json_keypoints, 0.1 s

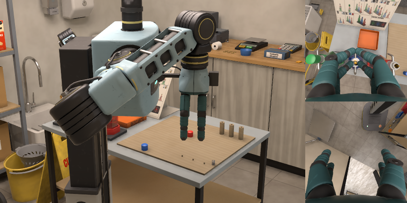R 240 -340 462, 0 0 -100, 0 100 0, 112, tips 19 -66 131, 19 66 131, -19 66 131, -19 -66 131. L -286 686 296, 22 53 -82, 92 -39 0, 0, tips 18 5 131, 19 -8 131, -19 -13 131, -19 11 131. Base. Camera 257 -1265 839, -11 94 -33, 99 11 -1
{"right": {"points": [239.7, -339.6, 582.1, 239.7, -405.4, 462.1, 239.7, -273.7, 462.1], "thumb": [18.6, -65.9, 131.1], "index": [18.6, 65.7, 131.2], "middle": [-18.6, 65.7, 131.2], "ring": [-18.6, -65.7, 131.2]}, "left": {"points": [-312.3, 622.4, 394.2, -276.7, 681.8, 295.7, -295.1, 689.6, 295.8], "thumb": [18.1, 4.7, 130.6], "index": [18.6, -8.3, 130.6], "middle": [-18.6, -13.2, 131.1], "ring": [-18.6, 10.8, 131.5]}, "base": [0.0, 0.0, 0.000]}

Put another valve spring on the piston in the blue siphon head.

{"left": {"points": [-313.1, 623.4, 392.4, -277.5, 682.8, 293.9, -295.9, 690.6, 294.0], "thumb": [18.1, 2.1, 129.4], "index": [18.6, -4.5, 129.1], "middle": [-18.6, -7.9, 129.0], "ring": [-18.6, 4.1, 128.7]}, "base": [-0.2, 0.2, 0.000]}
